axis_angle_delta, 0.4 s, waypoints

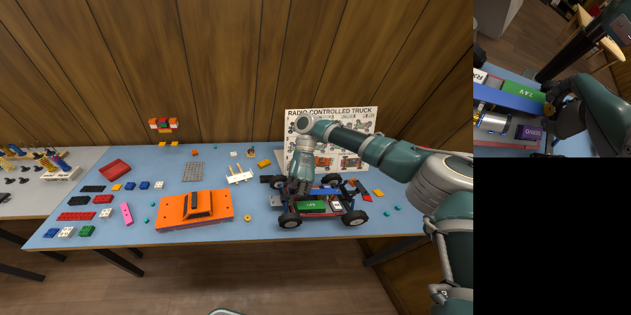R 513 -132 932, -4 1 -100, -100 1 4, 29, tips 15 25 124, 24 69 125, 6 69 125, -10 40 66, -21 39 60. Base. Camera 136 15 1393, 72 15 -68, 21 -98 0

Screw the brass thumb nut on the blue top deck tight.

position: 0.0 -0.1 0.0; rotation: -0.28 -0.08 0.96 2.9; gripper: 2.9; thumb: 0.0 0.0 0.0; index: 0.0 -0.1 0.0; middle: 0.0 0.0 0.0; ring: 0.0 0.0 -0.1; little: 0.0 0.0 0.0
base: 0.0 0.0 0.0
